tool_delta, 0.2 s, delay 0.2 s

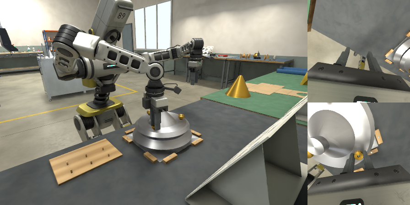R 2 299 581, 0 100 0, 42 0 -91, 25. L 234 222 970, 0 100 0, -51 0 -86, 52. Base. Camera 1224, 0 34 94, 100 1 0

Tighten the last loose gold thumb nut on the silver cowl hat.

R500501500500500500513 L500500500 B500500500
